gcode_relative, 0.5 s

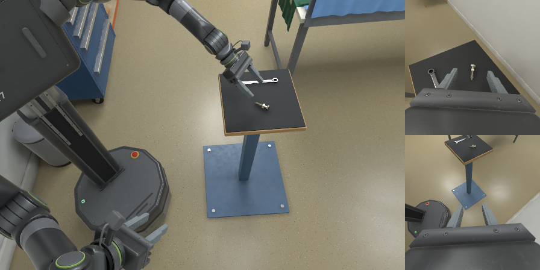R 552 -17 207, -6 70 -71, 97 20 11, 45. L 435 553 89, 75 14 -64, 18 -98 0, 70. Camera 751 -20 824, -38 35 -86, 74 67 -5

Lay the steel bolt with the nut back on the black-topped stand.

T1 G91 G1 X0.2 Y-0.3 Z-0.1
T2 G91 G1 X-16.2 Y-3.7 Z36.6
